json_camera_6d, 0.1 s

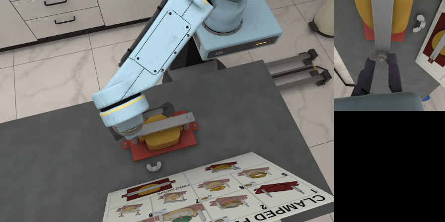R -84 58 617, -1 39 92, 53 78 -32, 27. Camera 708, 1 -39 -92
{"arm": {"position": [-0.084, 0.058, 0.617], "rotation": [0.846, -0.487, 0.218, 0.534, 0.782, -0.321], "gripper": 0.027}}

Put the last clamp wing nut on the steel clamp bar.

{"arm": {"position": [-0.084, 0.049, 0.598], "rotation": [0.811, -0.534, 0.238, 0.584, 0.751, -0.307], "gripper": 0.022}}
